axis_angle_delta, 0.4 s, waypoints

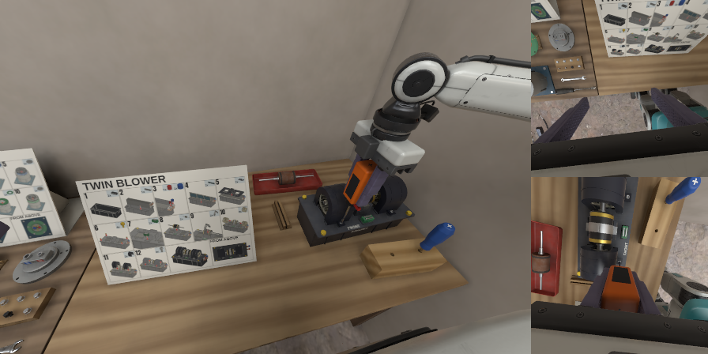R 388 -317 236, 1 1 -100, -100 4 -1, 42. L 330 320 387, 0 0 -100, 0 -100 0, 128. Base. Camera 151 -21 563, 72 -19 -67, -25 -97 0

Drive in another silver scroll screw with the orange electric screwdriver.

right position: 0.0 0.0 0.4; rotation: 0.03 0.09 1.00 1.5; gripper: 3.2
left position: 0.0 -0.1 0.0
base: 0.0 0.0 0.0
